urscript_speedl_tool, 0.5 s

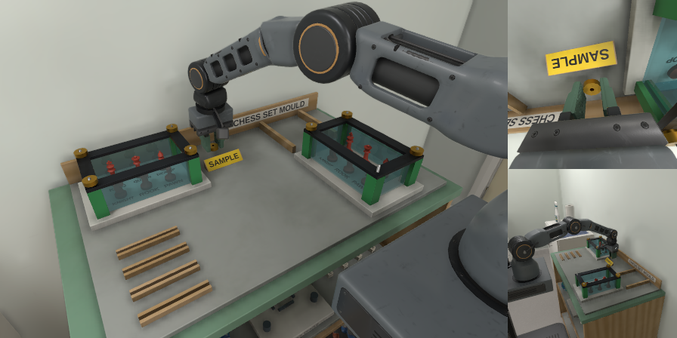R -114 435 723, -6 99 9, -85 0 -52, 26. Base. Camera 495, -1 58 81, 100 1 0

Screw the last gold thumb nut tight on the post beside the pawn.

speedl(in_tool([0.082, -0.056, -0.180, 0.02, 0.01, 0.22]), a=5)
rq_move(254)
set_base([0.000, 0.000, 0.000])
